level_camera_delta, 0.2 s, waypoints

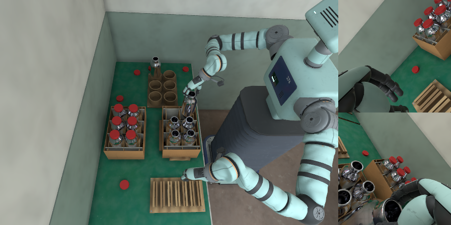R 159 772 607, 0 100 0, -94 0 -33, 33, tips 17 16 104, 21 62 105, 6 61 105. L 132 775 194, 0 100 -1, 100 0 3, 16, tips 12 -26 105, 20 -54 105, 5 -54 106. Base. Camera 1086, 5 84 54, 100 -6 0

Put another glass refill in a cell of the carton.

R501522502501500500485t502542481i496477492m499478491 L500500500500500500499t500500500i500500500m500500500 B500500500
